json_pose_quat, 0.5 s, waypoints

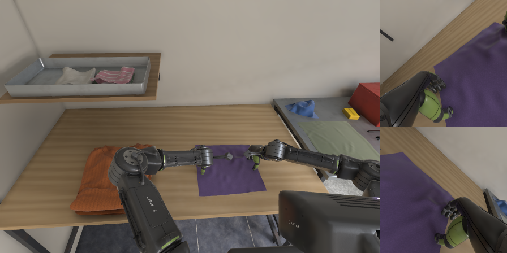R 570 -113 15, 1 0 -100, 100 5 1, 47, tips 14 16 124, 21 78 125, 4 79 125, -13 79 122, -28 81 110. L 555 134 15, 2 0 -100, -100 -3 -2, 48, tips 15 -15 124, 21 -78 125, 4 -78 125, -13 -79 121, -28 -80 109. Base. Camera -49 228 777, 76 -5 -65, -5 -100 1
{"right": {"position": [0.570, -0.113, 0.015], "rotation": [0.004, 0.687, 0.726, 0.004], "gripper": 0.047, "thumb": [0.014, 0.016, 0.124], "index": [0.021, 0.078, 0.125], "middle": [0.004, 0.079, 0.125], "ring": [-0.013, 0.079, 0.122], "little": [-0.028, 0.081, 0.110]}, "left": {"position": [0.555, 0.134, 0.015], "rotation": [0.009, -0.719, 0.695, -0.006], "gripper": 0.048, "thumb": [0.015, -0.015, 0.124], "index": [0.021, -0.078, 0.125], "middle": [0.004, -0.078, 0.125], "ring": [-0.013, -0.079, 0.121], "little": [-0.028, -0.080, 0.109]}, "base": [0.000, 0.000, 0.000]}

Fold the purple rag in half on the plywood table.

{"right": {"position": [0.571, -0.113, 0.010], "rotation": [0.005, 0.688, 0.726, 0.003], "gripper": 0.028, "thumb": [0.016, 0.032, 0.121], "index": [0.021, 0.069, 0.124], "middle": [0.004, 0.074, 0.124], "ring": [-0.013, 0.073, 0.122], "little": [-0.028, 0.075, 0.110]}, "left": {"position": [0.555, 0.134, 0.010], "rotation": [0.010, -0.719, 0.695, -0.006], "gripper": 0.027, "thumb": [0.016, -0.033, 0.121], "index": [0.021, -0.069, 0.124], "middle": [0.004, -0.073, 0.124], "ring": [-0.013, -0.073, 0.121], "little": [-0.028, -0.074, 0.109]}}
